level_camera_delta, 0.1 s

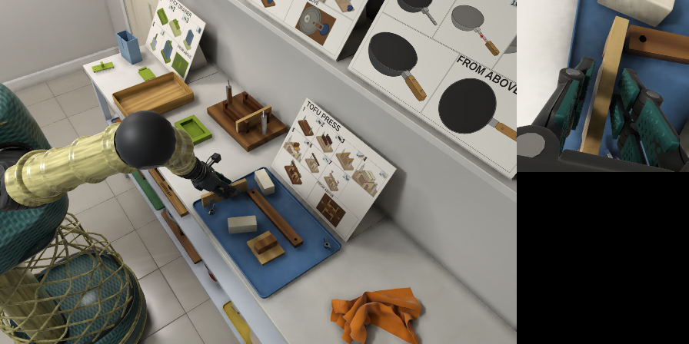R -120 1134 974, 51 82 27, 46 0 -89, 29. Base. Camera 1187, 0 73 68, 100 1 0

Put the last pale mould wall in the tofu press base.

R500500500500500500471 B500500500
